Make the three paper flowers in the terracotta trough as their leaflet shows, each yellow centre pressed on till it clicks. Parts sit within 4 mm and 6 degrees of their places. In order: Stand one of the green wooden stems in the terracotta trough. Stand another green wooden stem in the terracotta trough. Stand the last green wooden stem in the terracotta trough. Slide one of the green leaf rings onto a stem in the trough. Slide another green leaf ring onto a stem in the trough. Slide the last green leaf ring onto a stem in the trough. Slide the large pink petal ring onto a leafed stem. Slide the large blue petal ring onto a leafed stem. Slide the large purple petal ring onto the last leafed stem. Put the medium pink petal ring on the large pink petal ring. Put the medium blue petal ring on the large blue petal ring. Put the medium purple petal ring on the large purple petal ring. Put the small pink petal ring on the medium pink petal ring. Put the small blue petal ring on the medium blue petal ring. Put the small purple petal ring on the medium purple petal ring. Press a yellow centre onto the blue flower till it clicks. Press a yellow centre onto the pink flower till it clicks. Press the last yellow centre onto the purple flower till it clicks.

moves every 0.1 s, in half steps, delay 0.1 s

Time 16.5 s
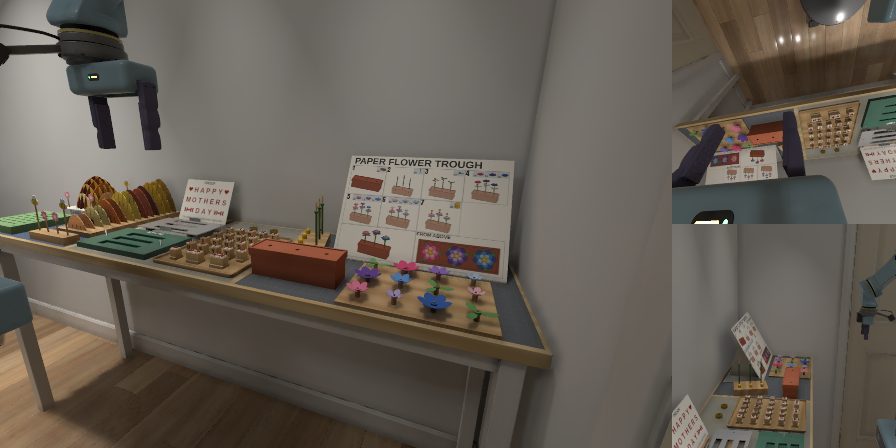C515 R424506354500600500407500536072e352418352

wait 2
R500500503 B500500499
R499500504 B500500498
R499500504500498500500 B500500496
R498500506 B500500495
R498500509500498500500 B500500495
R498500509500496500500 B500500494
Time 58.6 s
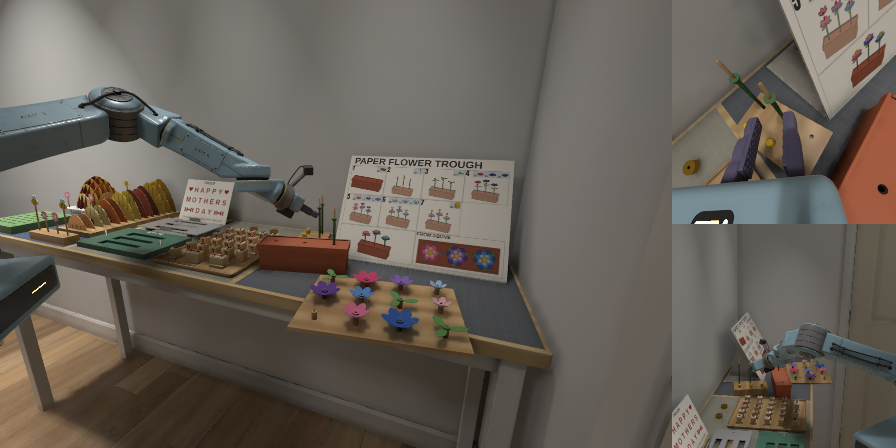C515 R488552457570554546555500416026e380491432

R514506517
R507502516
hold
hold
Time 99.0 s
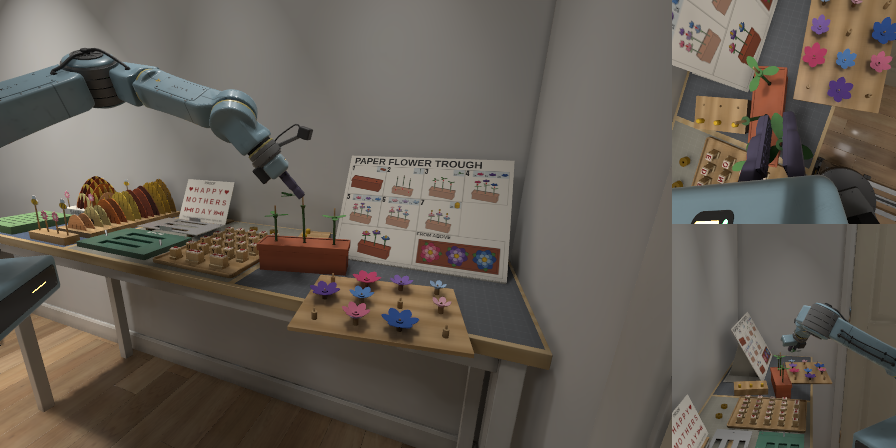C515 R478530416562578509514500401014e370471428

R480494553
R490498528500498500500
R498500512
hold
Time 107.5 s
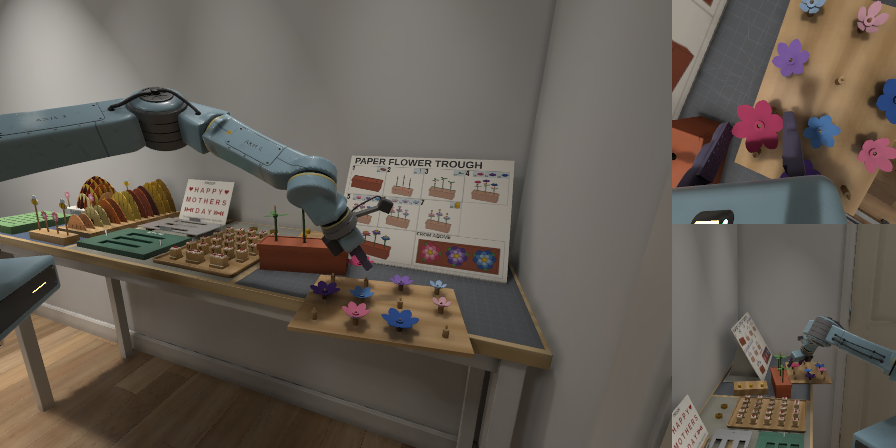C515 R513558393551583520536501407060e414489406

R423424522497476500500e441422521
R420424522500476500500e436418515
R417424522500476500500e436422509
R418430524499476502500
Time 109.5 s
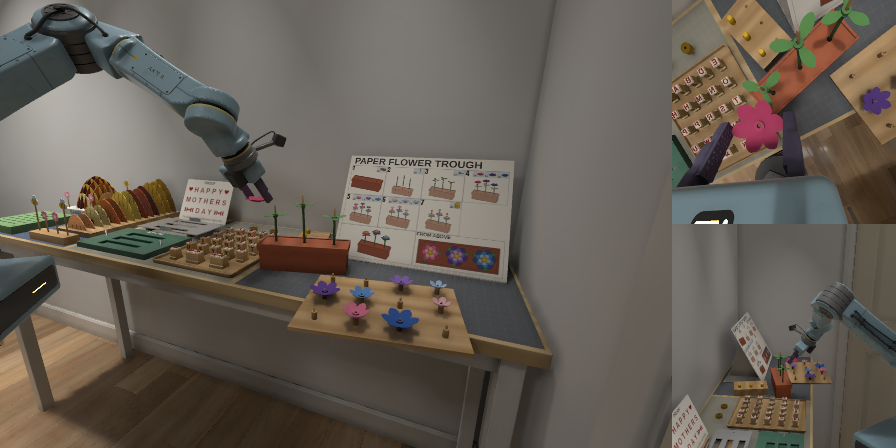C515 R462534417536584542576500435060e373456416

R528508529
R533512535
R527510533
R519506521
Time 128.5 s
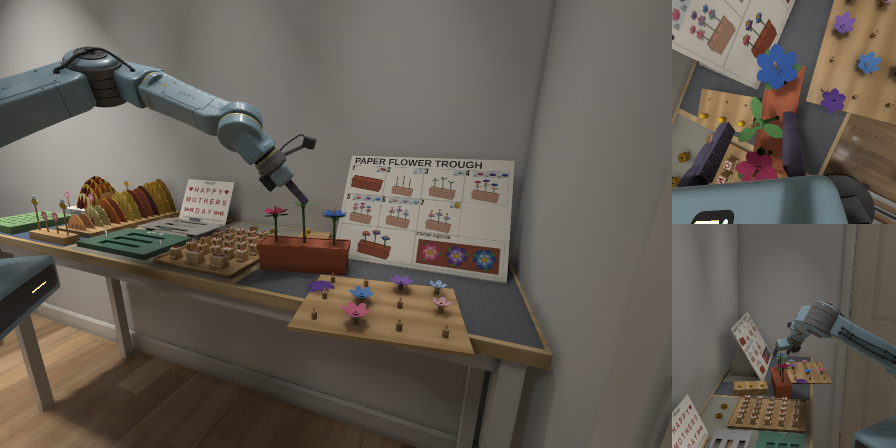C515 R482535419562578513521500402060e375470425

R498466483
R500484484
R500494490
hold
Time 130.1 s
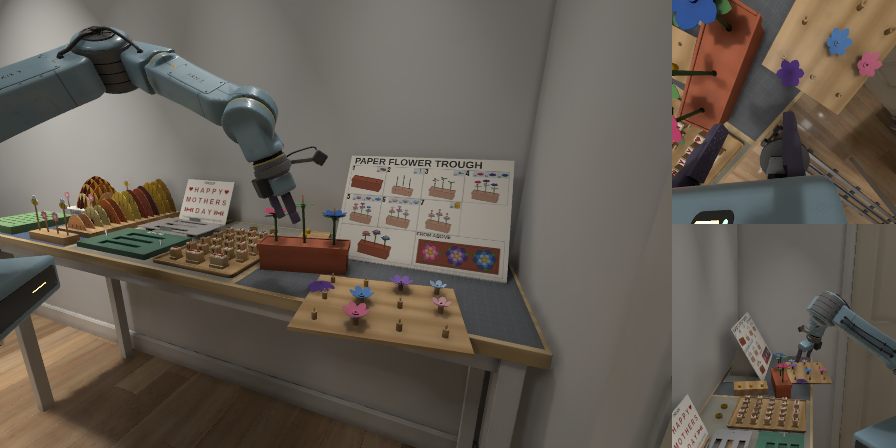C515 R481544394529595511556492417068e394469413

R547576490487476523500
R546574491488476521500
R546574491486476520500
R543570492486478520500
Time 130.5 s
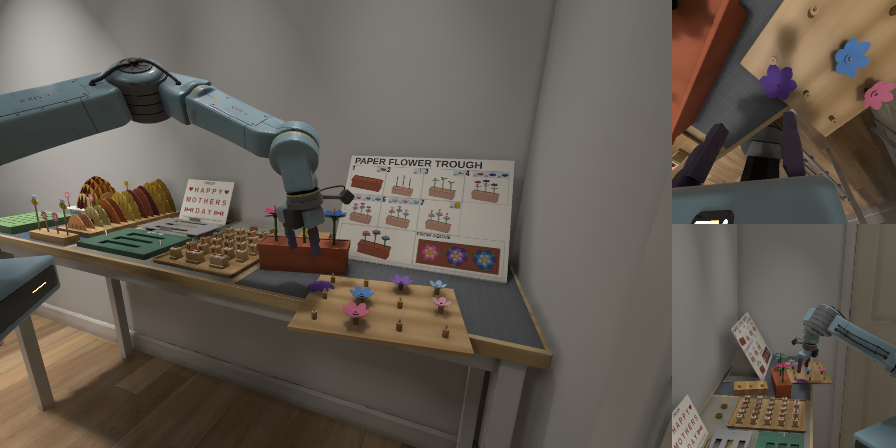C515 R492560392512599504571495430068e411484407

R535556492490482515500
R525540495494488511500
R514522499495492506500
R507510498
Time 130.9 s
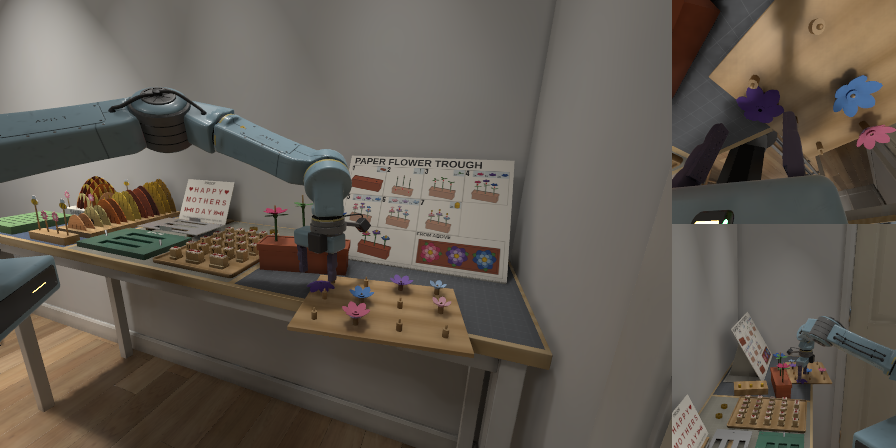C515 R498570390502600498578497438068e420495401

hold
hold
hold
hold
hold
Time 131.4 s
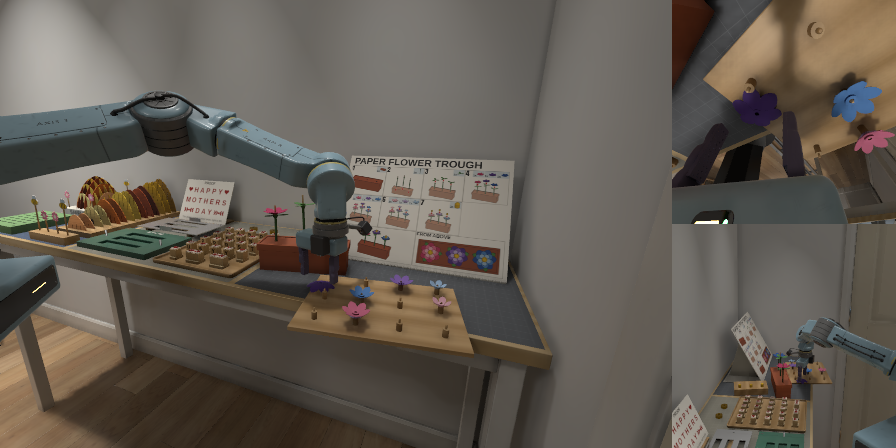C515 R498570390502600498578497438068e420495401

R500516503
R500530503
R502524501
hold
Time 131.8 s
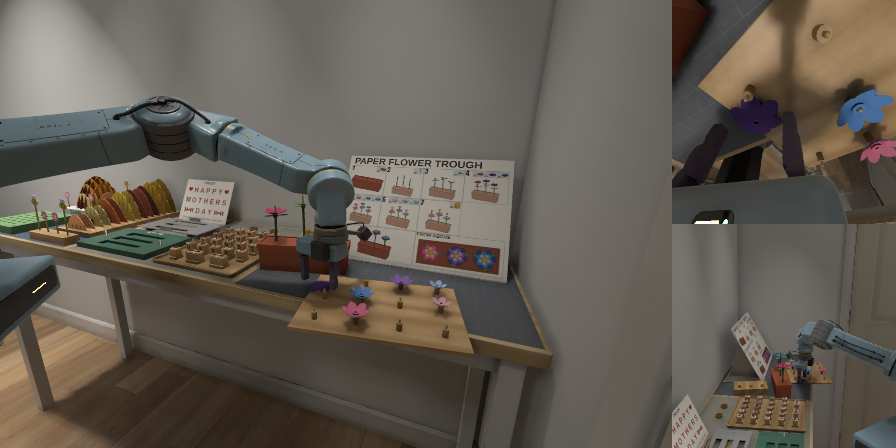C515 R498574391502600498578497438068e421498401

hold
R499500502
hold
hold
hold
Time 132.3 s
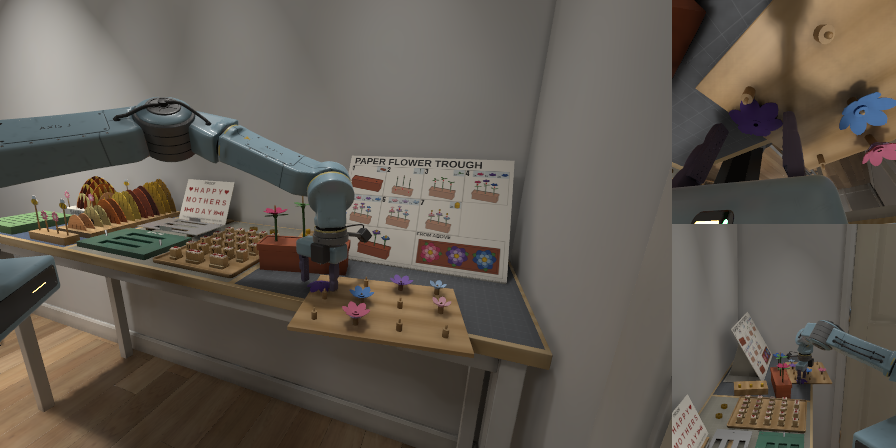C515 R498574391502600498578497438068e421498402

R500502500501502498500
hold
R500502500
R500502500
R500504500
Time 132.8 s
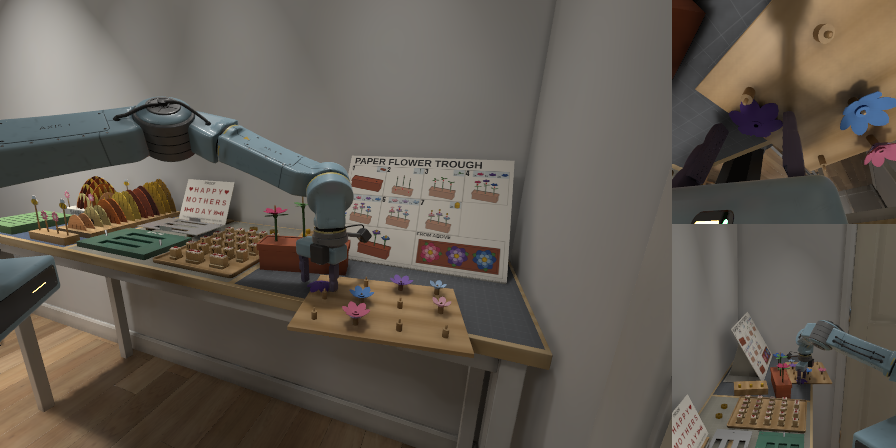C515 R498574391503600499578497437068e420498402

R500504500
hold
R500502500
R500504500
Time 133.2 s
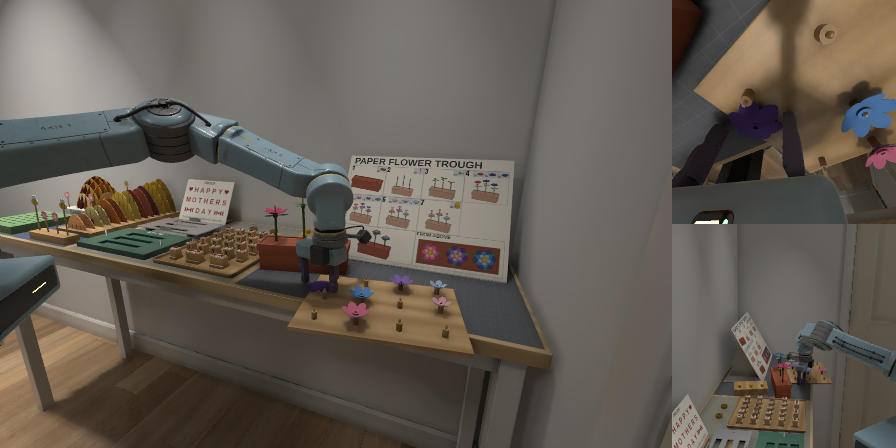C515 R498575391503600499578497437068e421498402

hold
R500504500
hold
R500500500
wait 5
R499500502
hold
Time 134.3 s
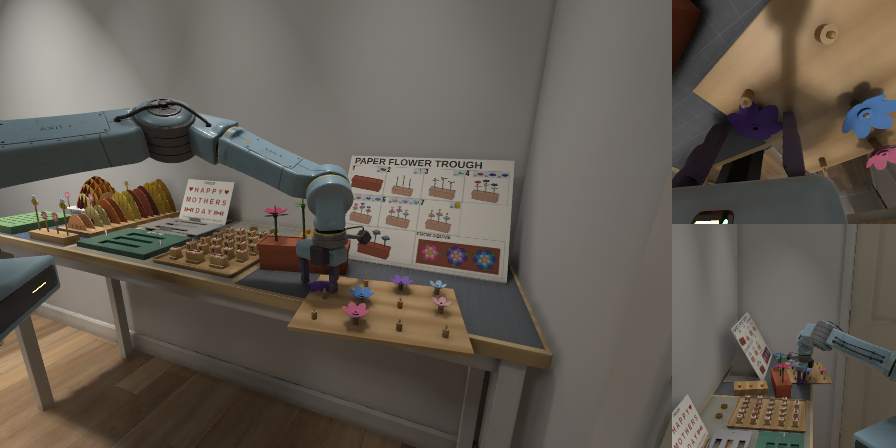C515 R498575391503600499578497437068e420498402

R499500504
R499500504
hold
hold
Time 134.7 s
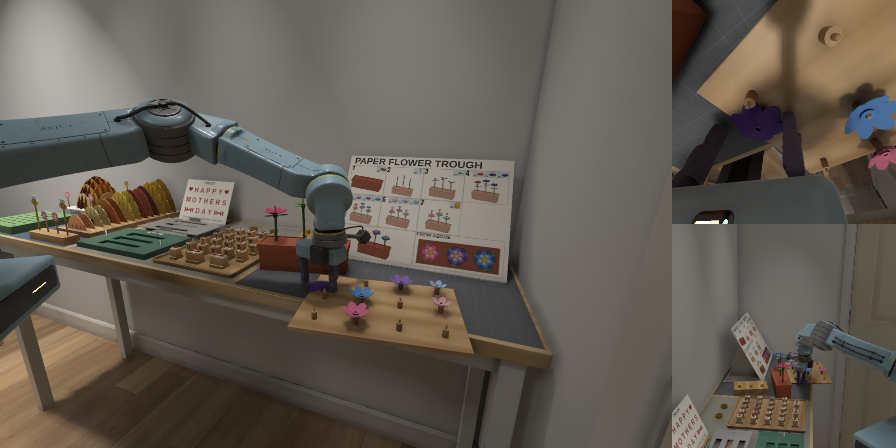C515 R498575392503600499578497437068e420498402

hold
R500500500500500500485
hold
hold
hold
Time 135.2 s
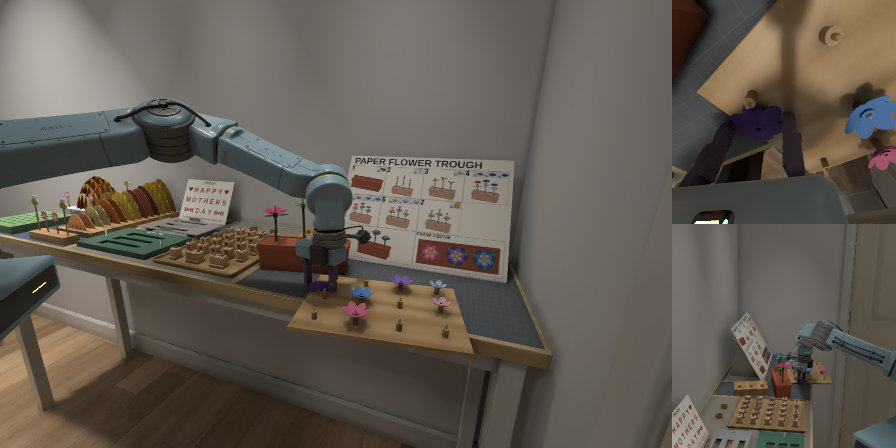C515 R498575392503600499578497437053e420498402

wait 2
R500498500
R500496500
R500492500
R500490500
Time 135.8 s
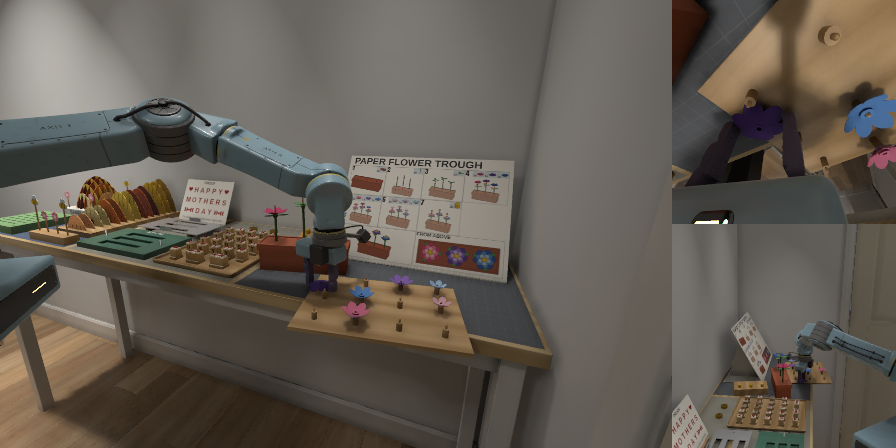C515 R498574392503600499578497437053e420497402

R500486500
R500486500
R500490500
hold
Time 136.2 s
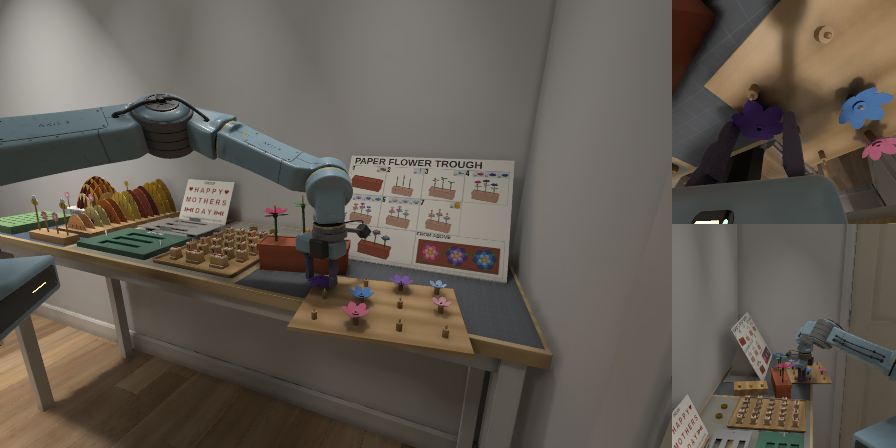C515 R498572392503600499578497437053e420496402

hold
hold
R500496500504500498500
R500490500509498495500
R499484502515498491500
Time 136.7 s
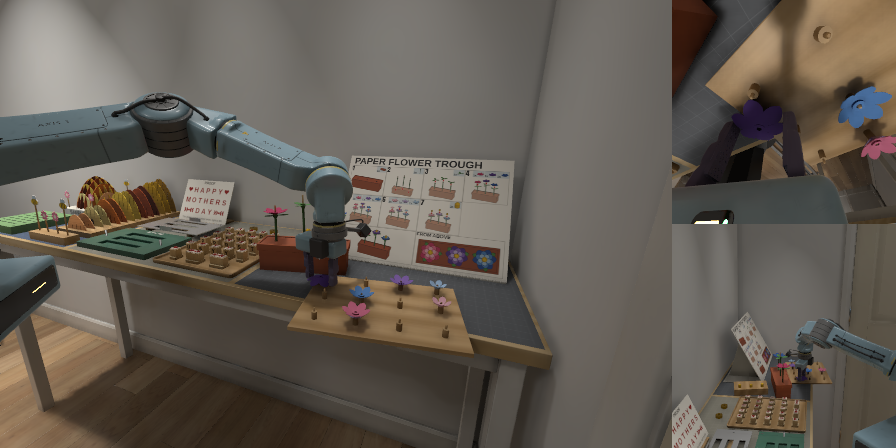C515 R498571392504600501578498437053e419494402

R495480503519496490500
R489478504523496488500
R485478506528496484500
R480484509531494484500
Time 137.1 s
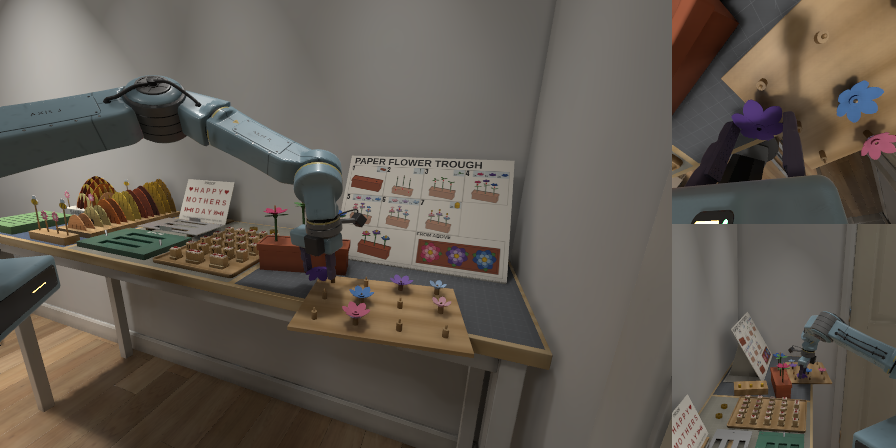C515 R496567392512598517579500439053e417484401

R474488510531494484500
R470492511528496484500
R469494513528496484500
R467498515530494486500
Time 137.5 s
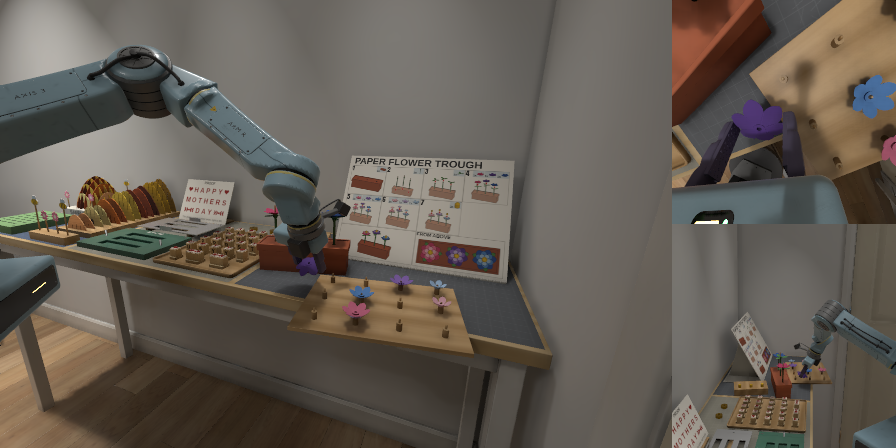C515 R490565395523589539582504443053e414474398

R467498512531494484500
R466498513530494483500
R466498513530494483500e505486481
R469498513528494484500
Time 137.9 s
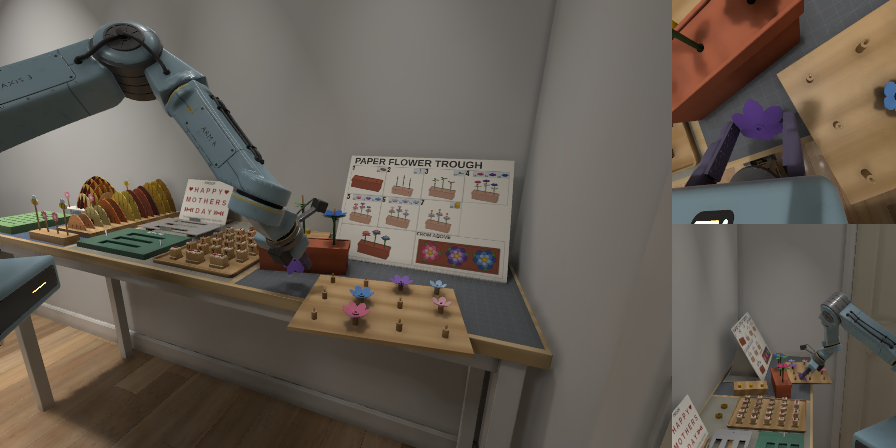C515 R483564398532575558585505447053e414469393

R470498511530494486500
R474498510531494484500
R477500509531494484500
R482500509530494483500
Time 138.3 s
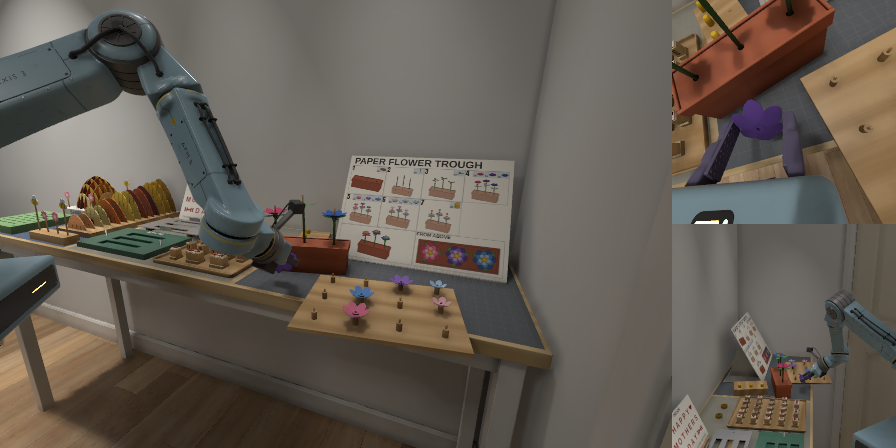C515 R476564401537556575588506452053e419469386

R488500505530496483500
R493500502531496484500
R499500502531494484500
R502500501530494483500
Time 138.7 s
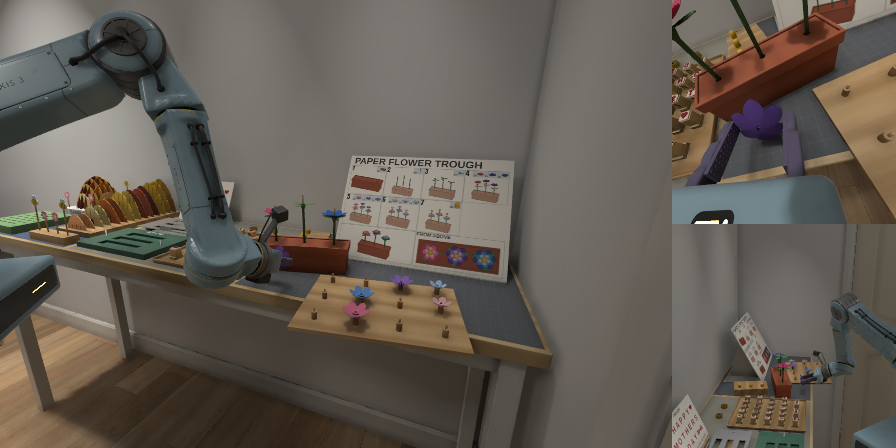C515 R474564402540532586590505456053e426475376

R500500500528494484500
R500500500530494486500
R501502498531494484500
R501500498528496484500
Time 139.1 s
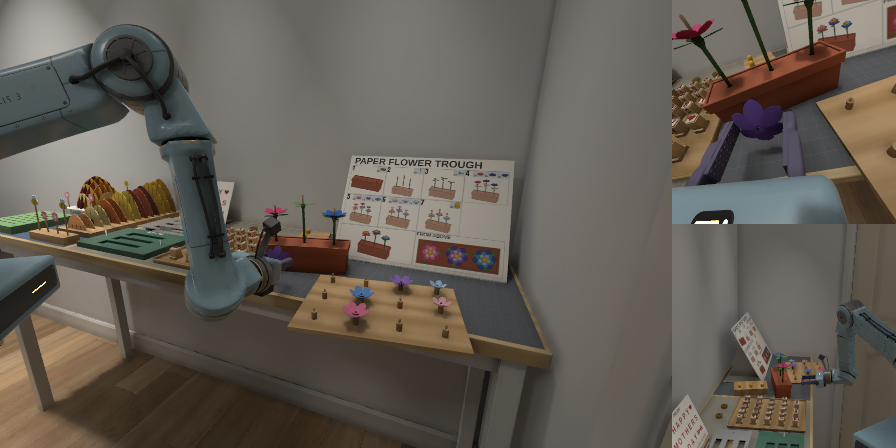C515 R474564402538508592592503461053e434484365

R500500497524496486500
R500500500516496490500
R500502500511498493500
hold
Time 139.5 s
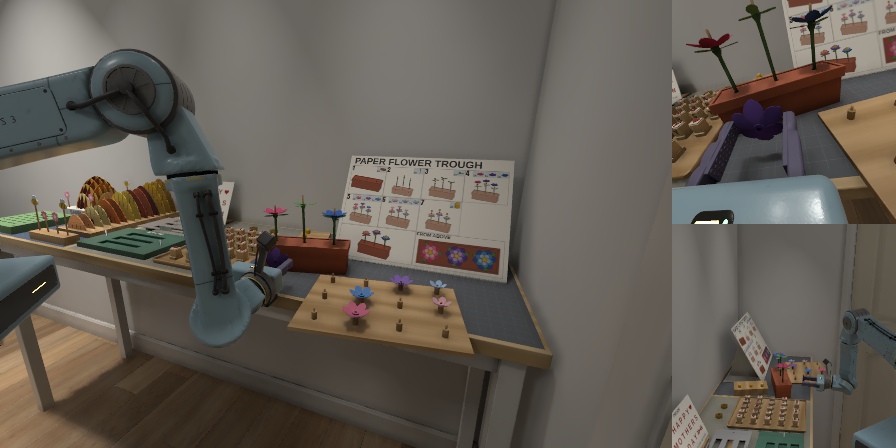C515 R474564402536490593593501464053e438491358

R498500499503500500500
hold
hold
hold
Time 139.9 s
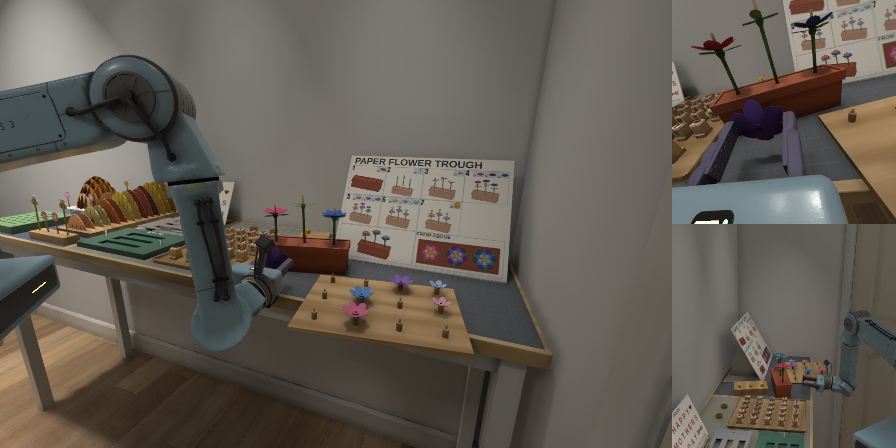C515 R474564402536488593593501464053e438491358

R502508504
R503514505
R502518507
R502518504
R500518503
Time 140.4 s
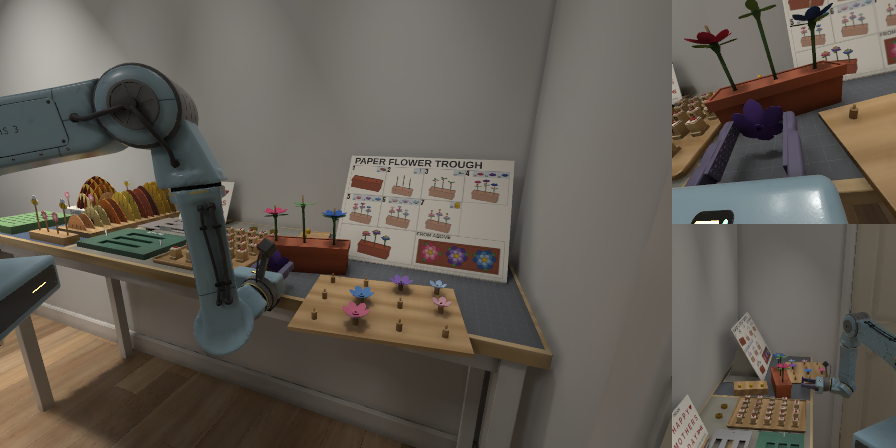C515 R475567403536488593593501464053e439494358

R500514500
R500508500
R500506500
hold
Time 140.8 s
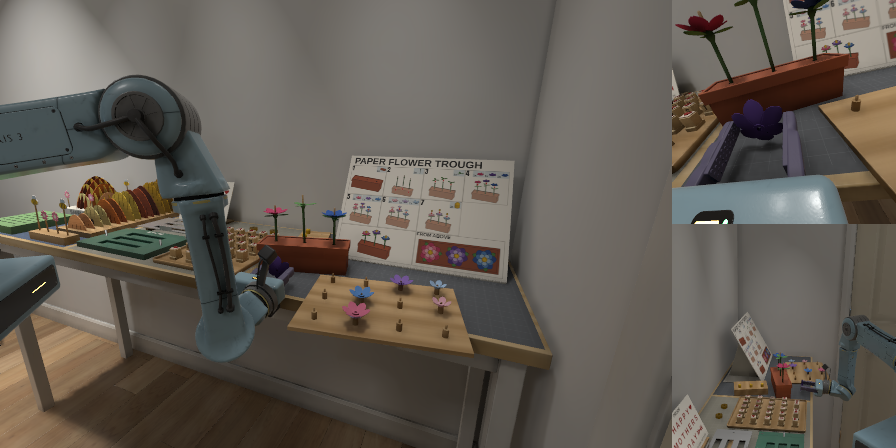C515 R475569403536488593593501464053e439497358

hold
hold
R500500500500500500515
hold
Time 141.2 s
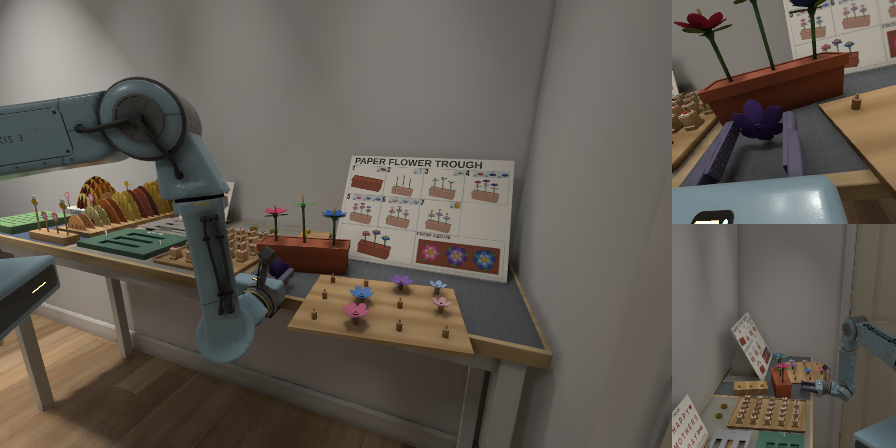C515 R475570403536488593593501464056e439497358

hold
hold
R501500498
hold
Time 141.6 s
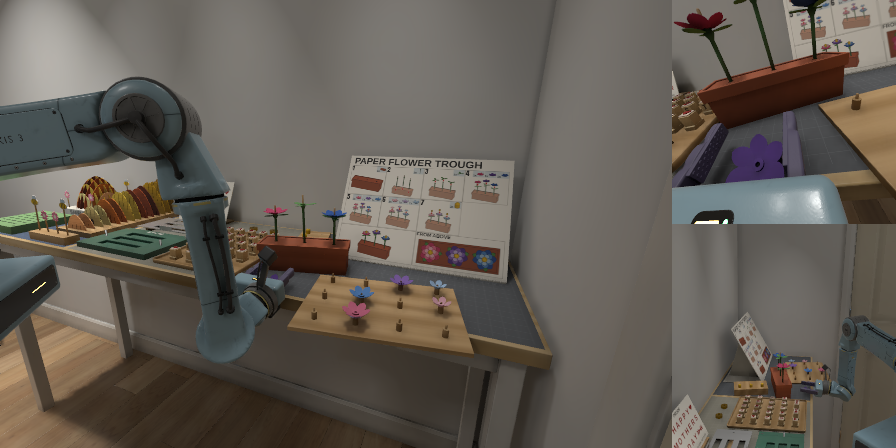C515 R475570403536488593593501464068e439497358

R504500498
R504500498
R504502498
hold
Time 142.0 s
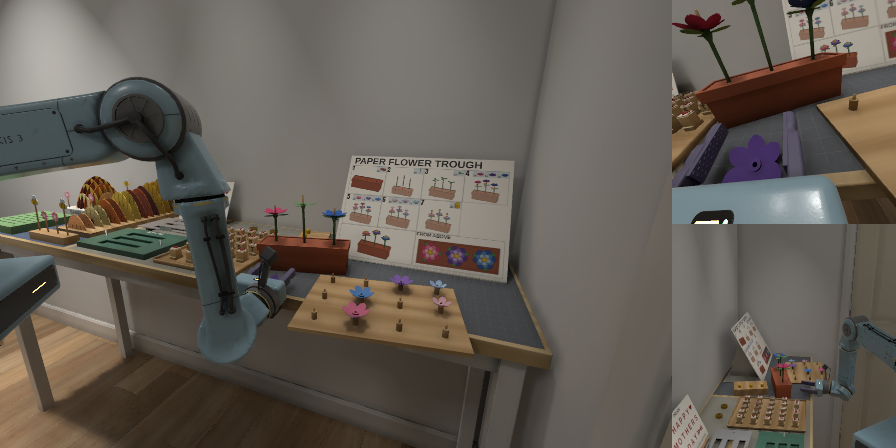C515 R475570403536488593593501464068e439497358

R500500500
hold
hold
hold
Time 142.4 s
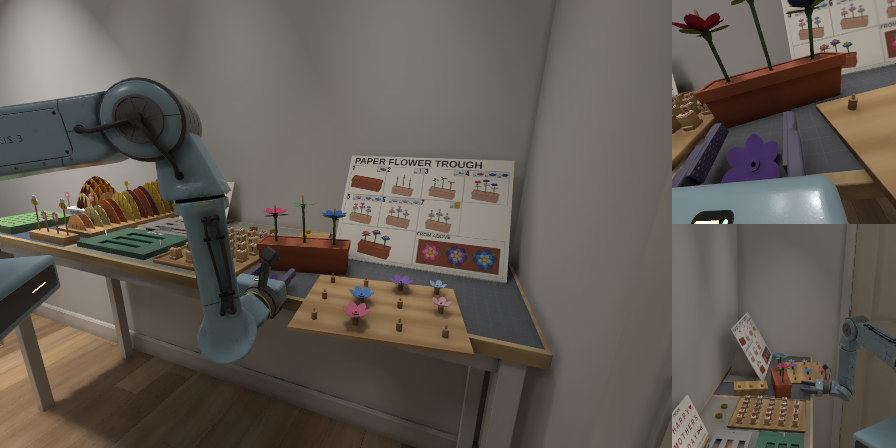C515 R476570403536488593593501464068e439497358

hold
hold
hold
R500500497
R498500493
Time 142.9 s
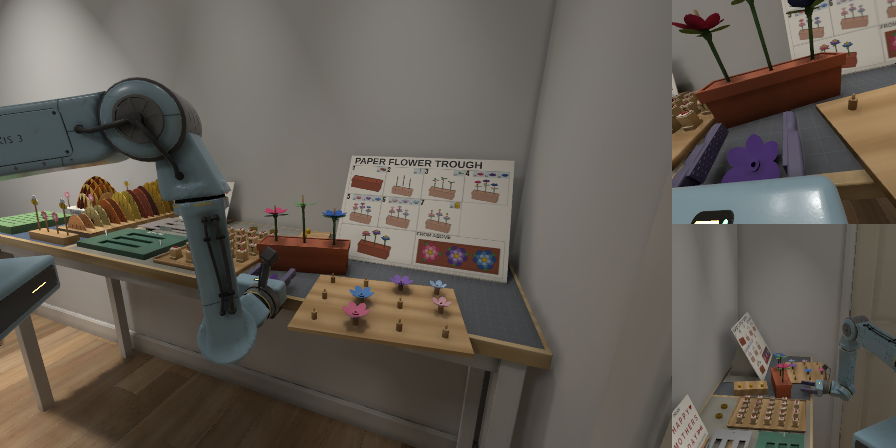C515 R475570403536488593593501464068e439497358

R496500489
R496500489
R495496488
R495488488
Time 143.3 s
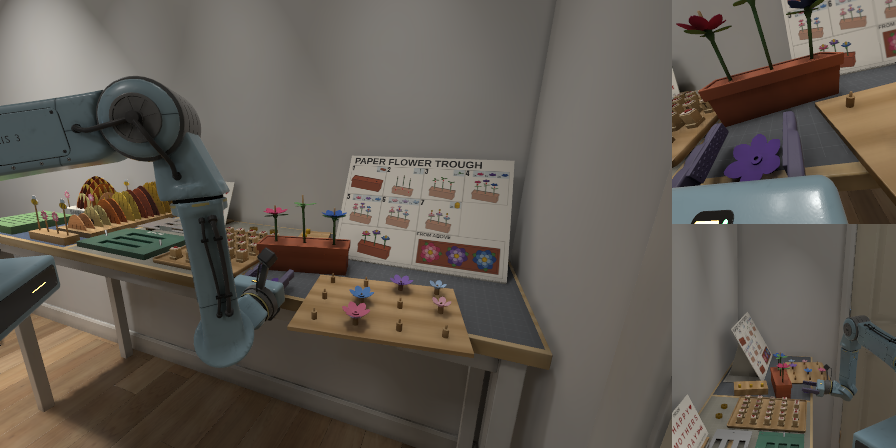C515 R475570401536488593593501464068e439496356

R496472489
R496458492497500500500
R495460493489504507500
R493470496481510513500
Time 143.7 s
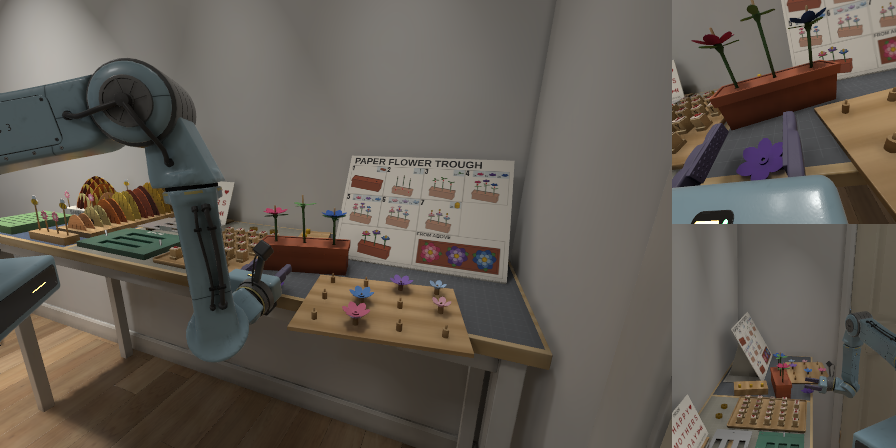C515 R474563398536490593593501464068e437488357

R492484494476512517500
R494496492472514518500
R494502492472514518500
R492504494472514518500
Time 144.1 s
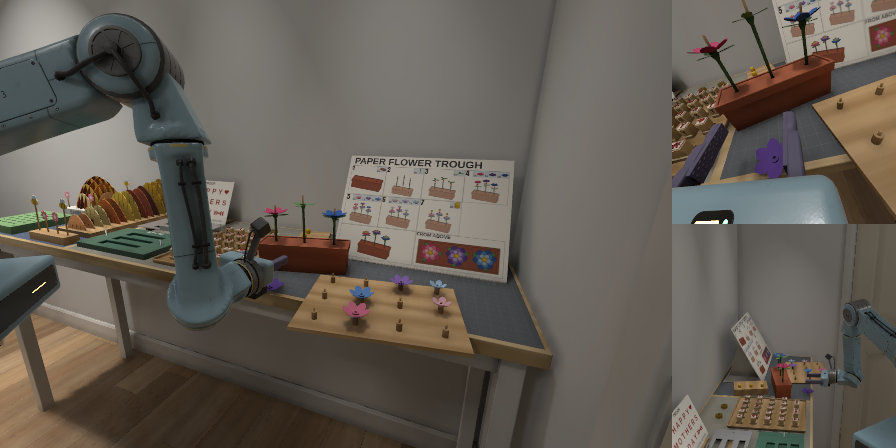C515 R472560397545512589589505454068e430475366

R492506491473514520500
R492506491473514520500
R493508489472514518500
R494510492472514518500
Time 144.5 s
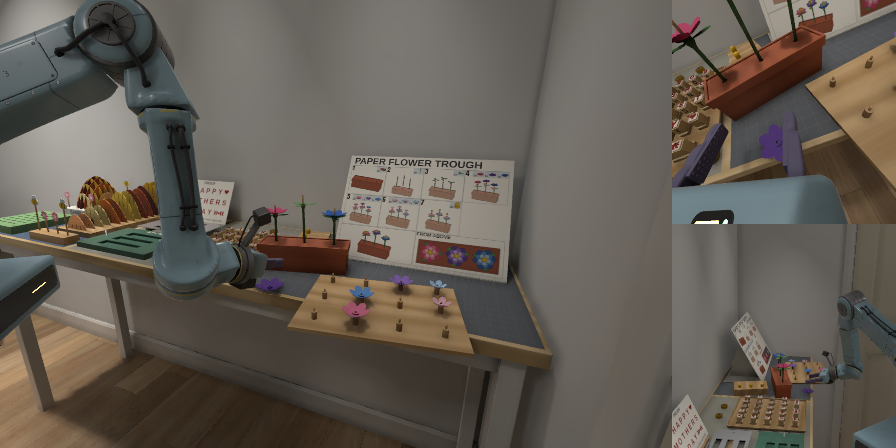C515 R470561395550536579583507444068e422467377

R494508492473514517500
R494510492476512517500e461482551
R496510492476512517500e463490548
R497512495476512517500e464488540
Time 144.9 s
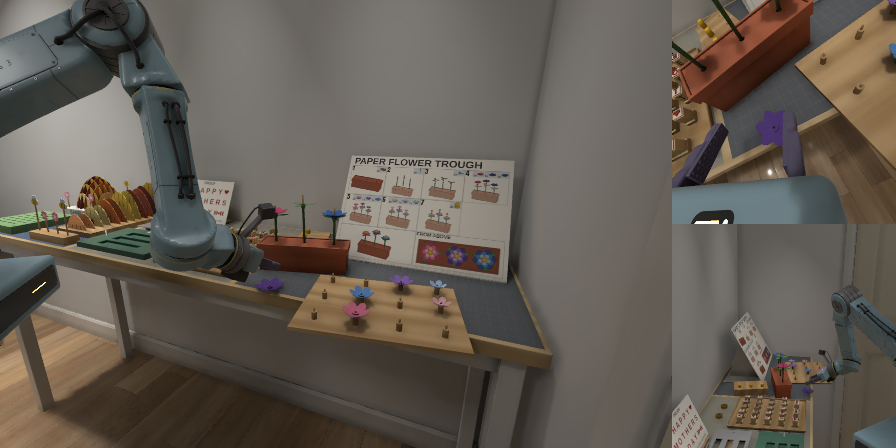C515 R469563393551556565576505435068e414463387

R497512495477512515500
R498512496479512513500
R498512496480510512500
R498510496483508512500
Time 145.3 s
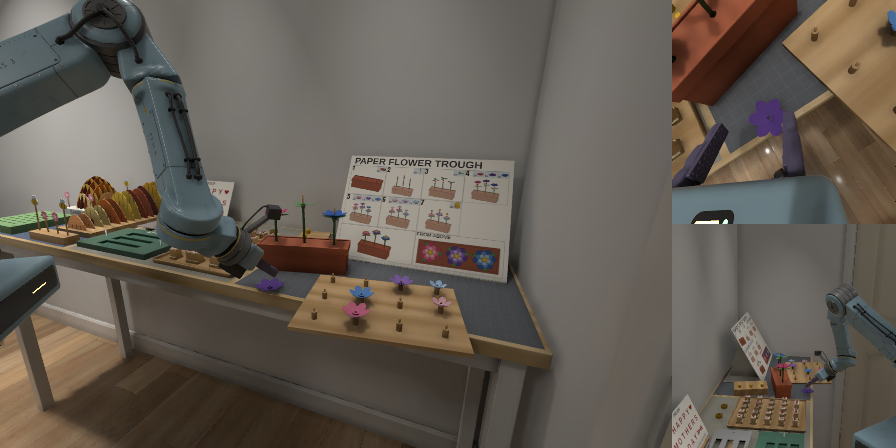C515 R468566392549571550570502428068e408462394

R500508497488506508500
R500504500493504505500
R500502500496502502500
hold
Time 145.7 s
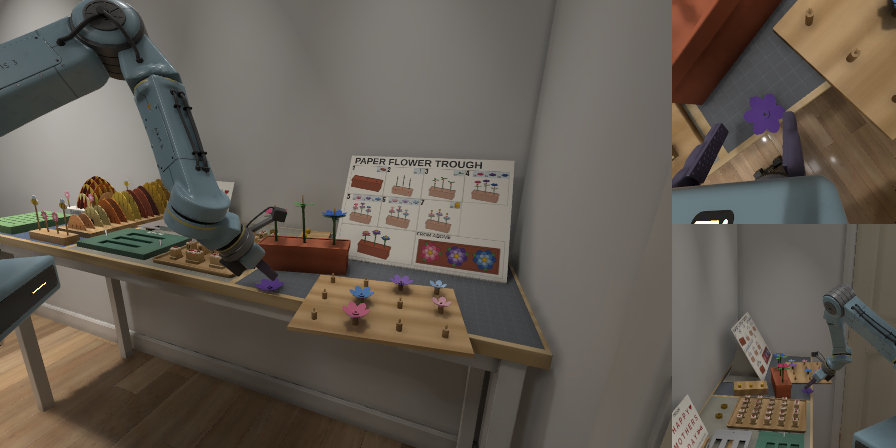C515 R468568391547578542567500426068e406462396

hold
hold
hold
Re498508512
Re489522532
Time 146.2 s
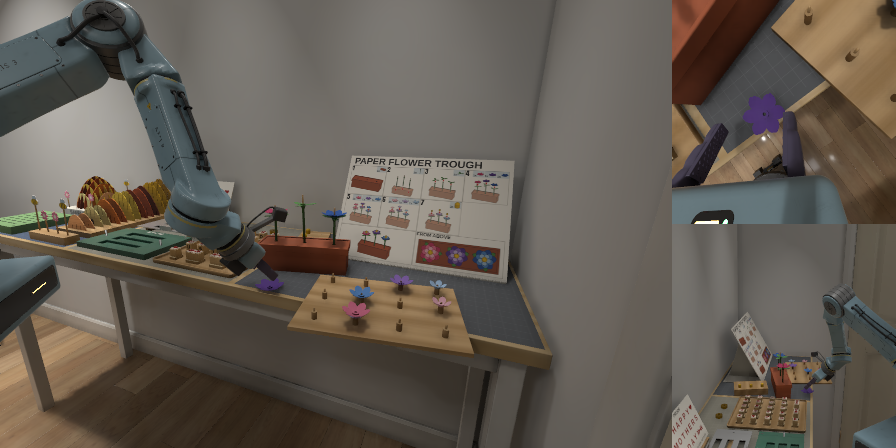C515 R468568391547578542567500425068e406462397

R499502502e485534547
Re484540551
Re482542550
R500502500e483550549
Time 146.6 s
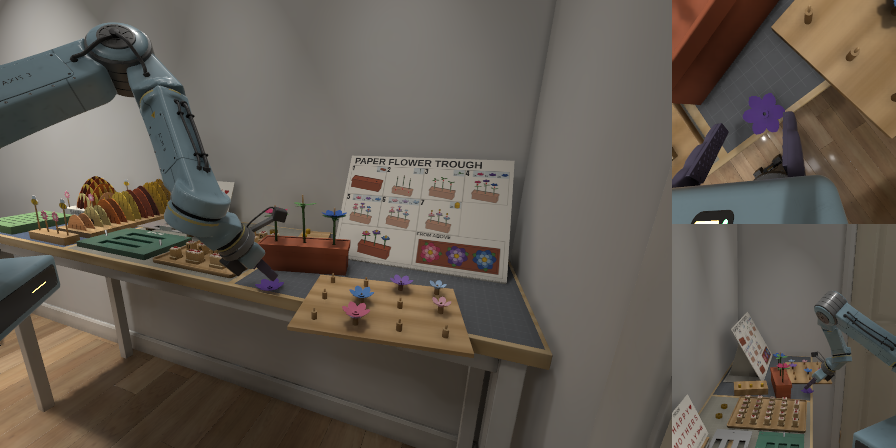C515 R468568391547578542567500426068e402470408

R500502500500500500500e483550546
Re483552543
Re484550539
Re490536525
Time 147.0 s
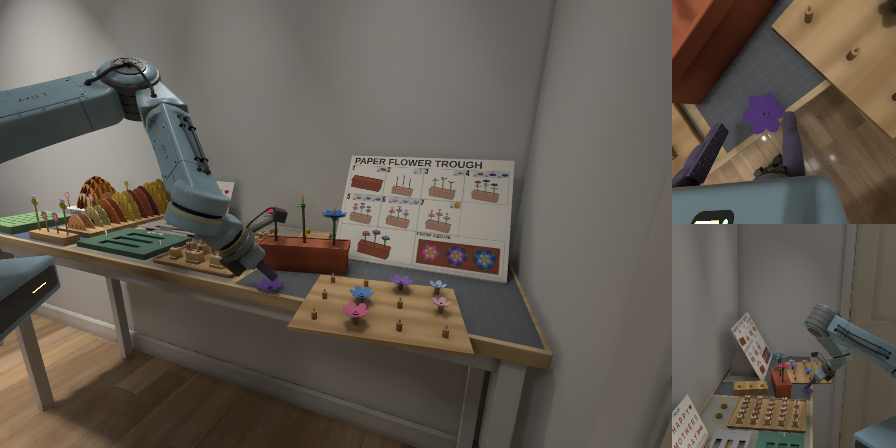C515 R468568391547578542567500426068e399481417

hold
hold
hold
R509514505500502500500
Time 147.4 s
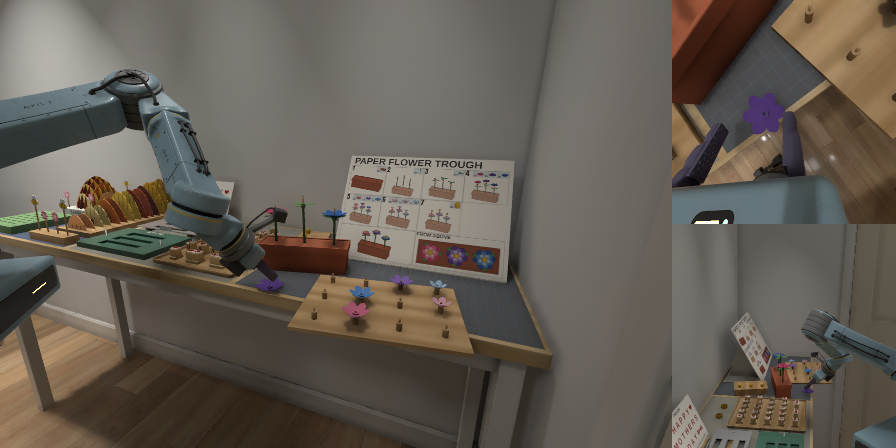C515 R468568391547578542567500426068e398483418

R515528510500504500500
R514534509
R506530505
R502520504
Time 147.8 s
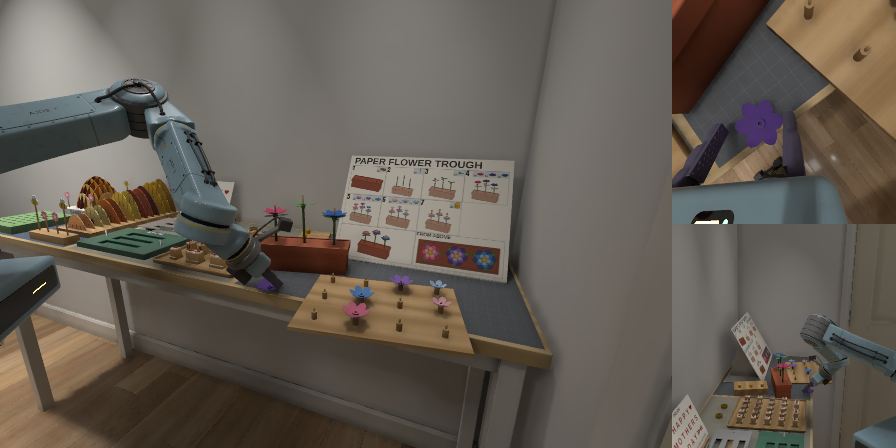C515 R471574393548578541565500424068e400488419

R498510506
R496502505
hold
hold
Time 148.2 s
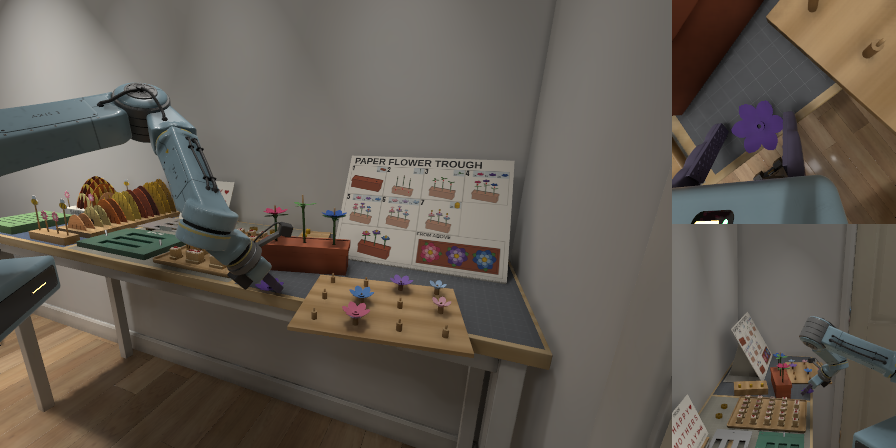C515 R471575393548578541565500424068e400489419

R500500500500500500491
hold
hold
hold
hold
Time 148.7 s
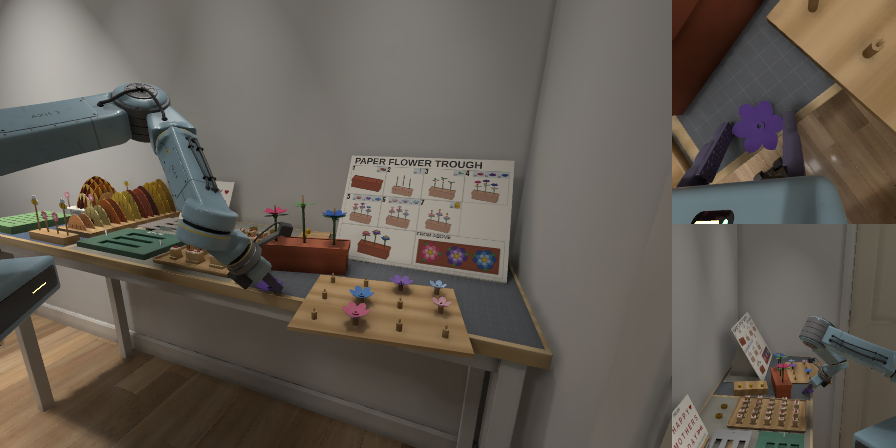C515 R471575393548578541565500424059e400489419

hold
R500488500
R500474500500502500500
R497456503500506500500
R495440506500512500500e462458508
